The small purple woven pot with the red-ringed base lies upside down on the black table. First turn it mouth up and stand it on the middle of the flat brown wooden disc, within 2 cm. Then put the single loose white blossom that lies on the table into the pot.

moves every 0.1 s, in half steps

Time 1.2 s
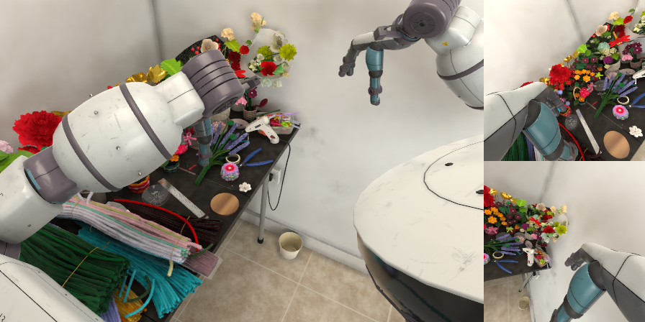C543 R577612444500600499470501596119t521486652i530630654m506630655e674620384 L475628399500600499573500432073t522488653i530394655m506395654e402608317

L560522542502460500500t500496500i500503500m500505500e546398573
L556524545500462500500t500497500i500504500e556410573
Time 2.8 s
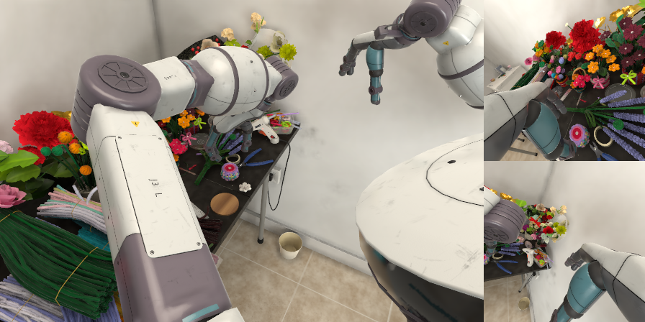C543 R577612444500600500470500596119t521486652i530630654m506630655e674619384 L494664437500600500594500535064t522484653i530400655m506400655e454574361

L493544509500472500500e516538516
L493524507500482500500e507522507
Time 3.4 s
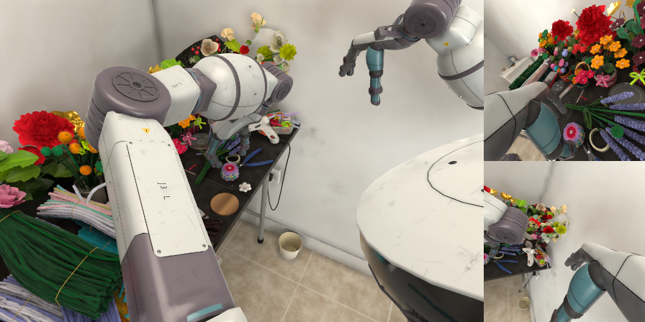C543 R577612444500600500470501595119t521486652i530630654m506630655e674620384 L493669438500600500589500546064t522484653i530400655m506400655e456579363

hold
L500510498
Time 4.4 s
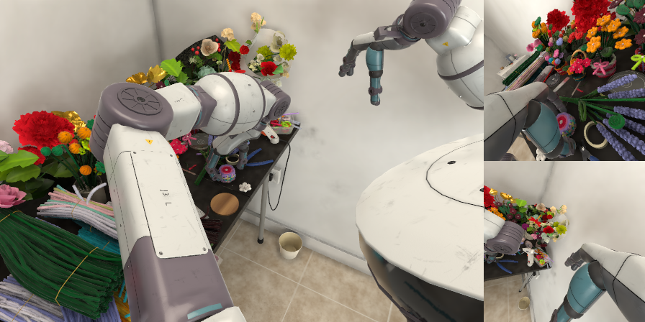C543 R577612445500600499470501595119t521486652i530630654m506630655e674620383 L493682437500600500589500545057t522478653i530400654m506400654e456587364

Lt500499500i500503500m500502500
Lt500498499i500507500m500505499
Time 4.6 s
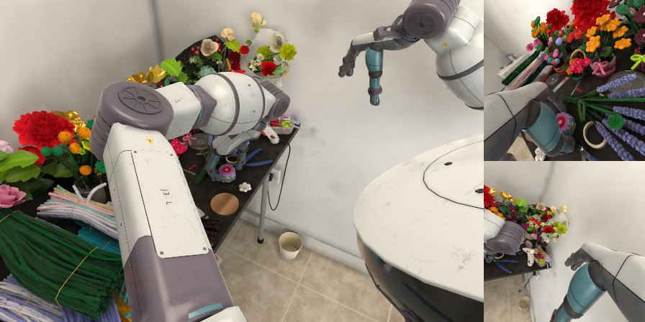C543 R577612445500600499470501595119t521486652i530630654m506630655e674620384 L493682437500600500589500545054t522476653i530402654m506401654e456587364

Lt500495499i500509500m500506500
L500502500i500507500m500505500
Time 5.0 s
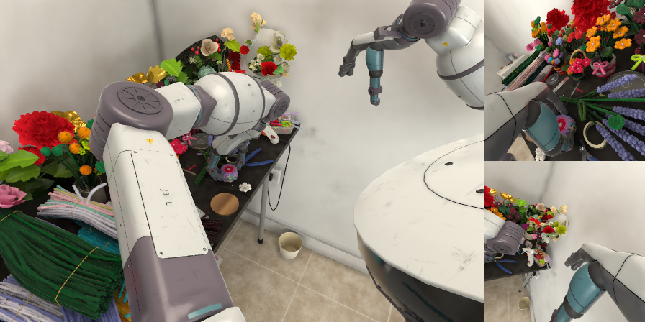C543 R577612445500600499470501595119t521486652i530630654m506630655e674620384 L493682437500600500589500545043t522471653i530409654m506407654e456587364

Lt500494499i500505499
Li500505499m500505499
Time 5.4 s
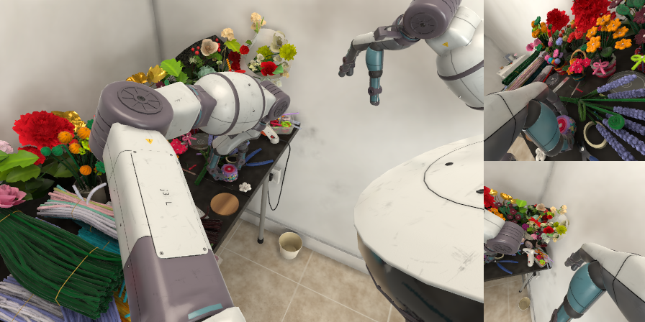C543 R576612444499600500470500595119t521488652i530628654m506629654e674620384 L493681437500600500589500545041t522471653i530411654m506409654e456586364

R479508495496498517500t500510501i500490501m500490500 L500474500501500496500i500504500m500503500
R464512491494496527500t500511501i500490500m500489500 L498460498505500489500t501493499
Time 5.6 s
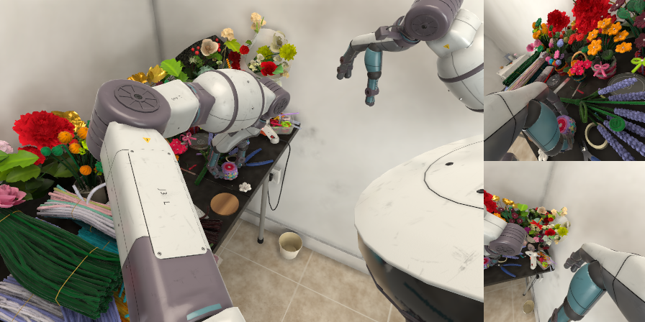C543 R574613444493600498470500595105t522495653i530620655m506622654e674621383 L493678437502600501589498545040t522470653i530411654m506409654e455585364

R452516486493496535500t500510500i500491500m500489500 L496448497510502481500e449464468
R448516485493496539500t500510500i500490500m500489500 L491446493514504470500t501492499i500505499m500504499
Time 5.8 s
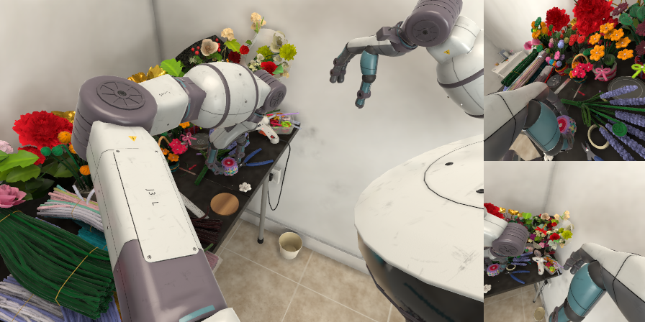C543 R568615442480598495468498595092t522501654i530614655m506615654e674625382 L493673437509600504589490544039t522470653i530411655m506409654e451582361

R448516485493496539500t500510500i500490500m500489500 L493444493517506463500
R448516485493496539500t500511500i500490500m500489500 L491446491517506461500
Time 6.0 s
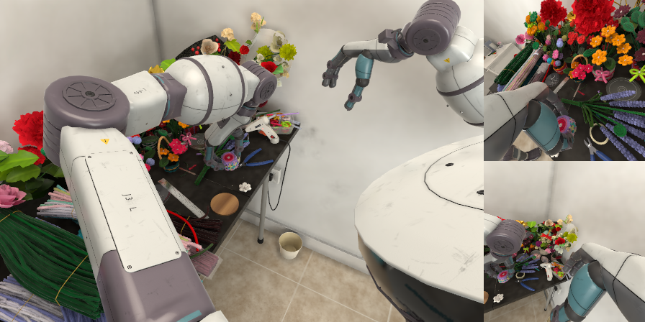C543 R562616441468594493468496595079t521507654i530607655m506608654e675630380 L493668436522597510588476541038t522469653i530412654m506410654e442580356

R448516485491496540500t500503500i500500499m500499500 L491446491517506461500
R448516485491496540500t500498500i500501500m500499500 L491448491517506459500
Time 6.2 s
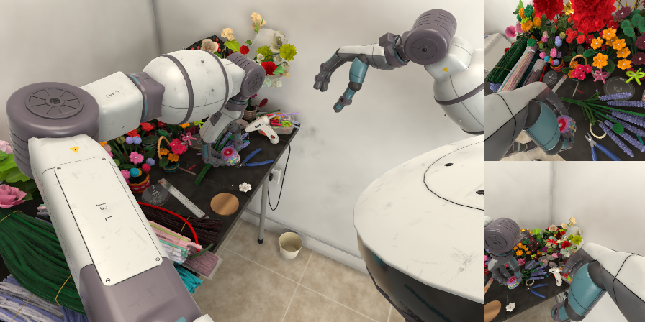C543 R557617439456589490467495594075t522511654i530606654m506606654e675635379 L493662436534593515585463538038t522469653i530412654m506410654e434579350

R448516485491496540500t500499500i500498500m500498500 L493448491519506459500e420502432
R448516485493496539500t500503500i500495500 L492448489519504459500
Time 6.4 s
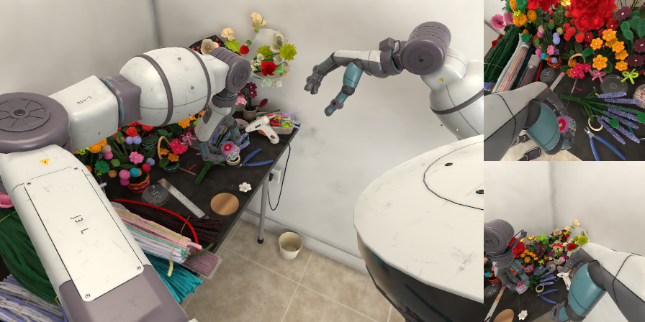C543 R551618437444582487466493594075t522509654i530605655m506604655e675640377 L492657435547586520579449533037t522469653i530412654m506410654e426579343

R448516485493496539500 L494448487517504461500t500493499i500506500m500504500
R448516485493496539500t500499500i500500499 L492452485517506461500
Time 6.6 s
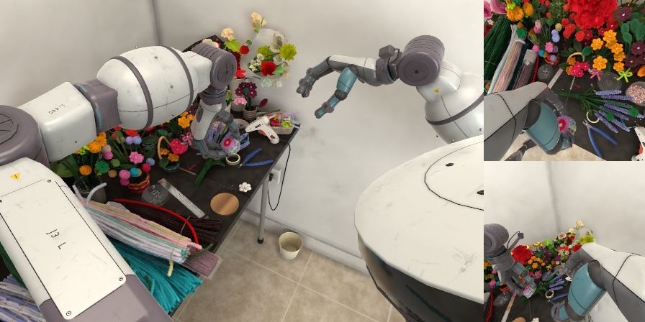C543 R545619436434574484466490594070t522512654i530602654m506603655e674646374 L493651434558578524573438529036t522469653i530412655m506411655e419580337

R446514485491496540500t500503500i500498500m500498500e475574477 L494454485517506459500
R444514485491496540500t500500499i500499500m500499500 L492454483517506459500t500495499i500504499
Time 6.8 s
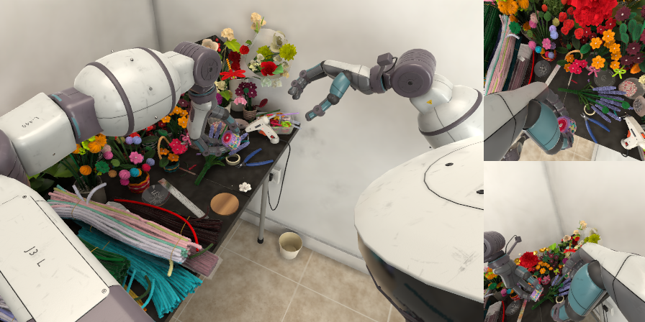C543 R539620434425564481466488593069t522512654i530602654m506602655e672653372 L492646432568568527564427524036t522469653i530413655m506412655e412583330

R443514483491496540500 L493456481517506459500t500497499i500502499m500502499
R443514483493496539500t500501500 L493454481519506461500t500498499i500501499e448530430
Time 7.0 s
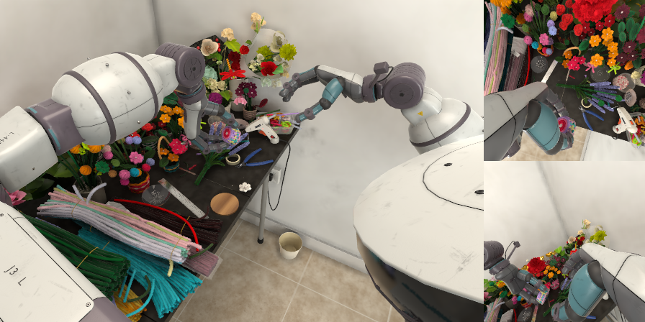C543 R534621432418553479467487593069t522512653i530602654m506602655e668660370 L492641431577557530554418518036t522469653i530413654m506412655e407586324

R443514483493496539500i500501500 L497458478519506461500t499499500
R443512483493496539500 L497456478519506459500m500501500
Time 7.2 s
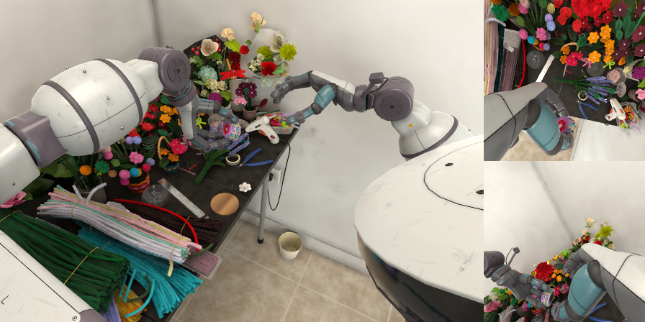C543 R528622431412541476468484593068t522513653i530602654m506602655e664668367 L493636428584545531543411511037t521470653i530413654m506412654e402589317

R443512483491496540500 L497460474517506459500t500497500
R441512484491494540500 L497460474517506459500
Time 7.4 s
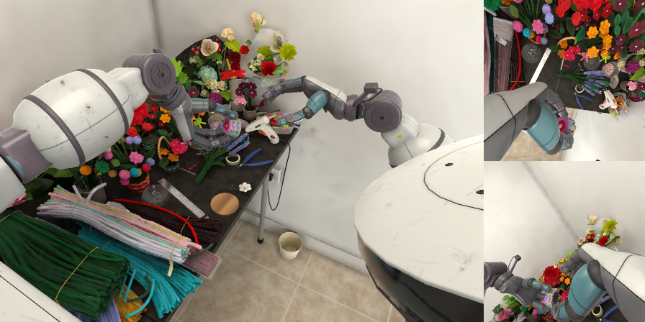C543 R522622429408528474468483593068t522514653i530602654m506602655e659675364 L493631426589531532531405505037t521470653i530413654m506412655e398593311

R443512483493494537500 L498464472519506459500t500498500
R448510485493496537500 L499472474519506459500t500499500
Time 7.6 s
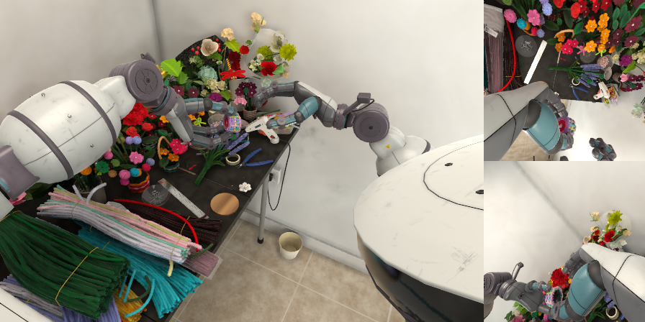C543 R517622427405516472469481593068t522514653i530602654m506602655e653682361 L493627423593517532518402499037t521470653i530413654m506412655e395598305

R458508487492498533500 L497480478516506466500i500500501
R471506492495498525500 L498486486511504474500t500499500e488528467
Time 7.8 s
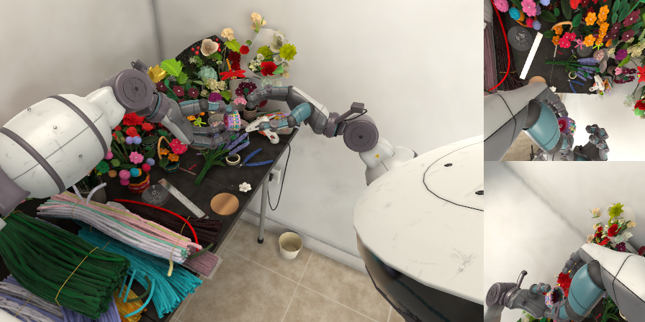C543 R512622426404505471470480593068t522514653i530602654m506602655e647688358 L493624421595505531507400493038t521470653i530412655m506412655e393603300

R486504498498500514500 L499492492506504485500
R496502499499500506500 L501498496503502494500
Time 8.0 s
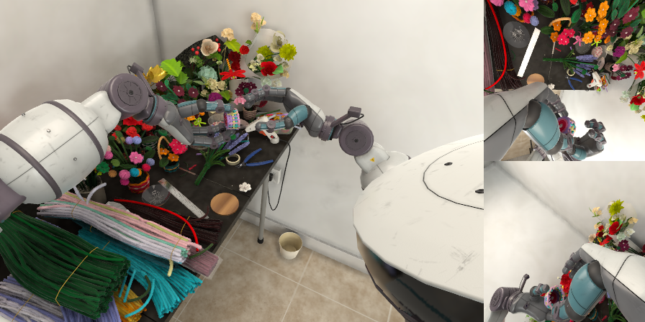C543 R511623426404501471471479593068t522514653i530602654m506602655e645690356 L493623421595501530503400492038t521471653i530412655m506412655e393604298

Lt500499500
R500500500 L500502500
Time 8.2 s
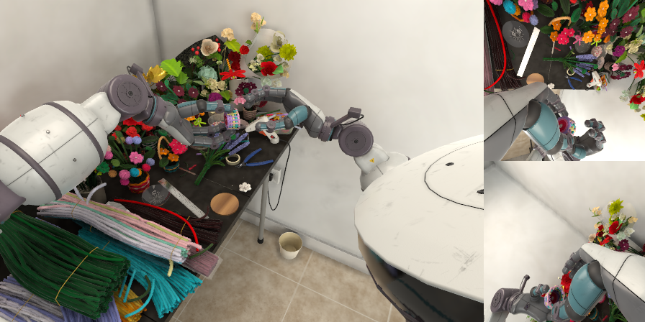C543 R511623426404500471471479593068t522514653i530602654m506602655e644691356 L493623420595500530503400491038t521471654i530412655m506412655e392605297

hold
hold
hold
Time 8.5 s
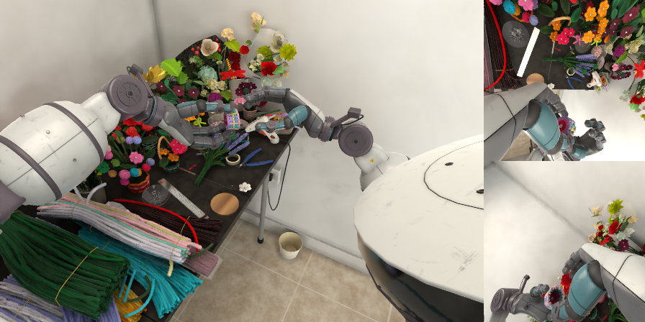C543 R511623426404500471471479593068t522514653i530602654m506602655e644691356 L493623420595500530503400491039t521471654i530412655m506412655e392605297

L502500500m500501500
L502502500
hold
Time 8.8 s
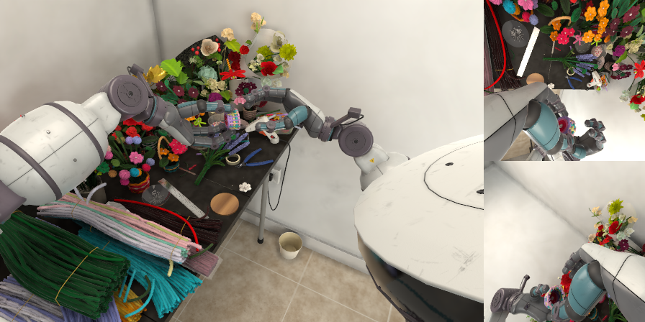C543 R511623426404500471471479593068t522514653i530602654m506602655e644691356 L493624420595500530503400491039t521471654i530412655m506411655e392605298

Li500501499
hold
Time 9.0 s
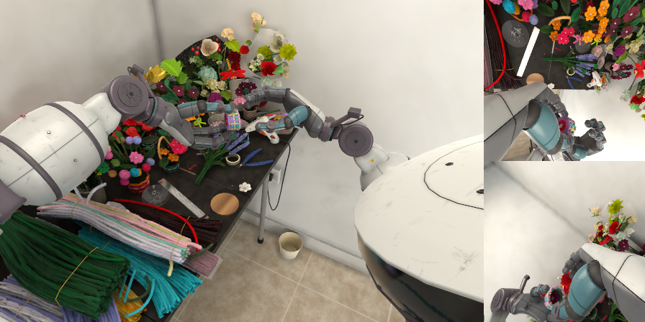C543 R511623426404500471471479593068t522514653i530602654m506602655e644691356 L493624420595500530503400491039t521471654i530413655m506411655e392605298

hold
R491502495
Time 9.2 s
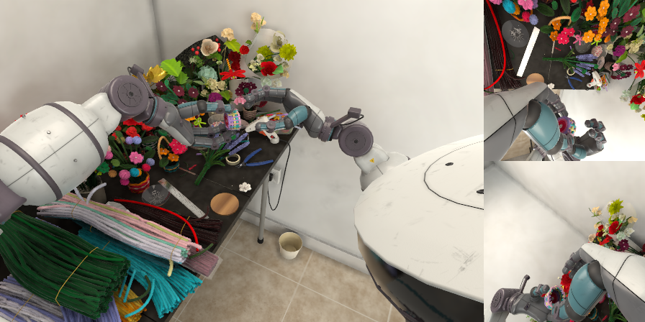C543 R511623426404500471471479593068t522514653i530602654m506602655e644691356 L493624420595500530503400491039t521471654i530413654m506411655e392605298

R481502490
R465504482e467516498 L500500500
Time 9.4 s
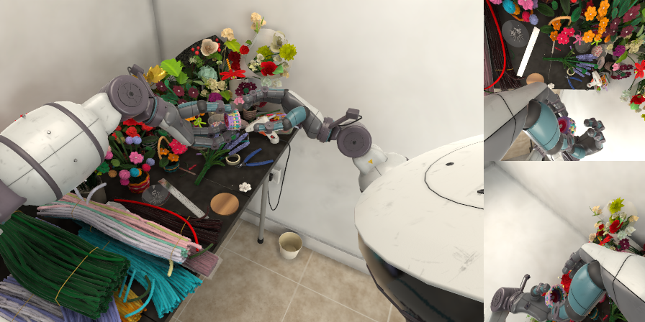C543 R510623425404500470471479593068t522514653i530602654m506602655e643691355 L493624420595500530503400492039t521471654i530413654m506411655e392605298

R457504481
R455504482
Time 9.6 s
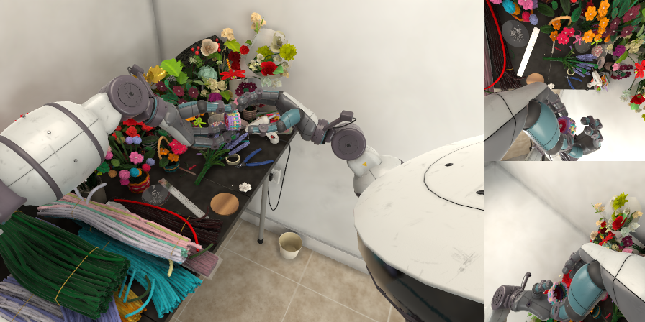C543 R505624423404500470471479593068t522514653i530602654m506602655e639693355 L493624420595500530503400492039t521471654i530413654m506411655e392605298

R462502487t500502500i500498500m500498500
R472502490t500505500i500495500m500495500
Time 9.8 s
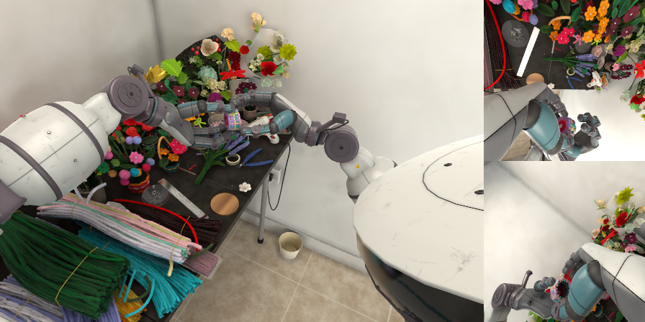C543 R501624421404500470471479593067t522514653i530602654m506601655e636694355 L493624420595500530503400492039t521471654i530413654m506411655e392605298

R483500494t500508500i500491500m500491500
Rt500510500i500490500m500490500
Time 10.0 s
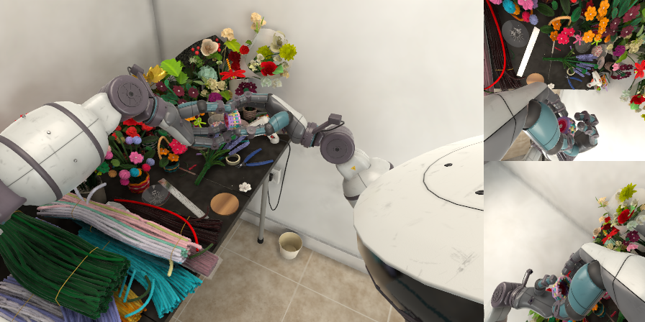C543 R499624421404500470471479593058t522518653i530597654m506597655e634695355 L493624420595500530503400491039t521471654i530413654m506411655e392605298

Rt500511500i500490500m500495500
Rt499503500i500496500m500495500
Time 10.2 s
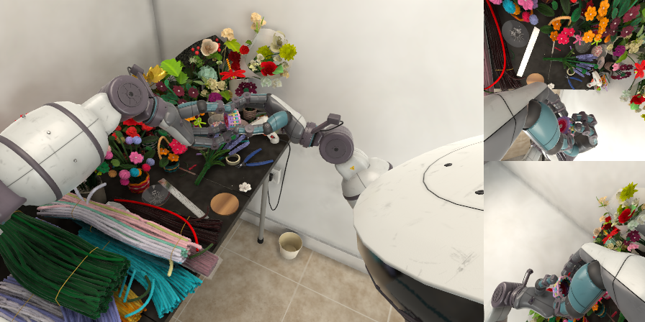C543 R499624421404500470471479593047t522523654i530591654m506592655e634695356 L493624420595500530503400491039t521471654i530413654m506411655e392605298

Rt499498500m500499500
Rt500502499m500498499
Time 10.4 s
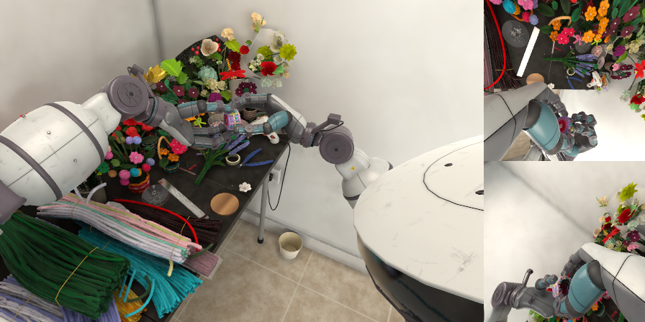C543 R499624421404500471471479593047t521523654i530590654m506591655e634695356 L493624420595500530503400492039t521471654i530412654m506411655e392605298

R500502500t501507499i500497500m500498499
Rt501510498i500495499m500497499
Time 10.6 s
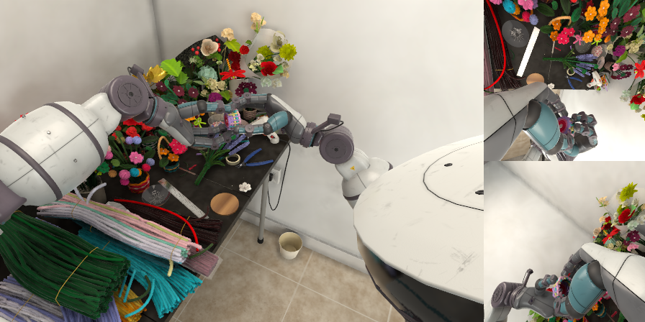C543 R499624421404500471471479593046t522524653i530590654m506591654e634695355 L493624420595500530503400492039t521471654i530412654m506411655e392605298

Rt500508499
Rt500509499i500494499m500495499
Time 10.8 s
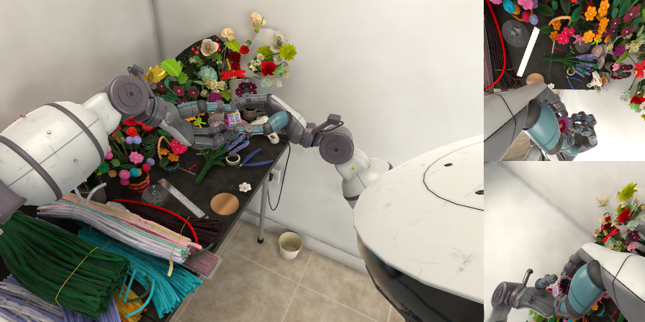C543 R499624421404500471471479593043t522525653i530589654m506590654e634695355 L493624420595500530503400492040t521472654i530412654m505411655e392605298

R500500500t500508499 Lt500499500i500501500m500501500
L498500498t500499500i500501500m500501500
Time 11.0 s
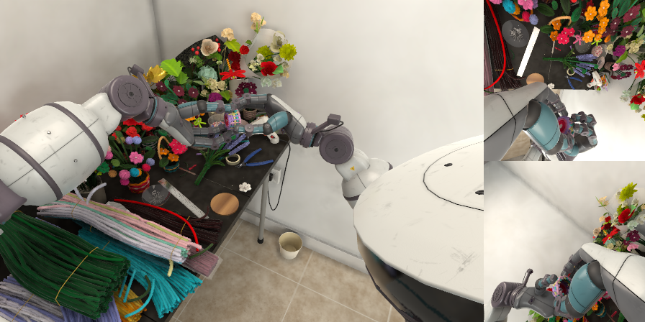C543 R499624421404500471471479593042t522526653i530588654m506589654e634695355 L493624420595500530503400492040t521472654i530412655m505411655e392605298

Rt500508499 Lt500501500i500499500m500499500
Rt500509499m500496500
